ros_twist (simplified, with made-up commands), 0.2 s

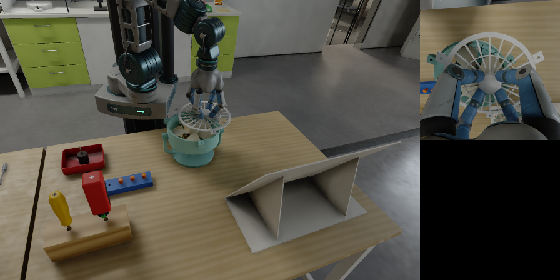R 285 360 181, 0 1 -100, 40 92 1, 35, tips 0 -27 156, 27 0 157, 0 27 157, -27 0 157. Base. Camera 1036 395 654, -78 -1 -62, -7 99 8

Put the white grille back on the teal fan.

twist: {linear: {x: 0.091, y: -0.114, z: 0.010}, angular: {x: -0.01, y: -0.01, z: -0.03}}
gripper: {position: 0.020}
thumb: {thumb_x: 0.000, thumb_y: 0.000, thumb_z: 0.000}
index: {index_x: 0.000, index_y: 0.000, index_z: 0.000}
middle: {middle_x: 0.000, middle_y: 0.000, middle_z: 0.000}
ring: {ring_x: 0.000, ring_y: 0.000, ring_z: 0.000}
cmd_vel: {linear: {x: 0.000, y: 0.000}, angular: {z: 0.00}}
